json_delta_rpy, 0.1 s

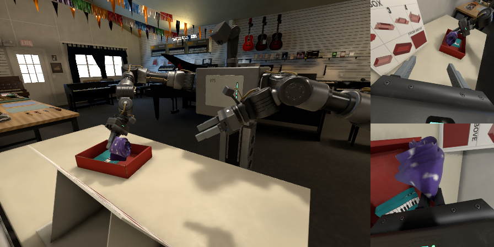R 633 -299 920, 62 21 -76, 72 24 65, 10. L 536 129 1056, 47 -75 -47, -85 -53 0, 79. Base. Camera 980 424 1254, -74 -60 -30, -62 78 -2

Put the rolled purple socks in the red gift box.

{"right": {"position": {"x": 1.0, "y": 0.2, "z": -2.4}, "rotation": {"roll": -0.1, "pitch": -0.3, "yaw": 0.0}, "grip": 0.07}}
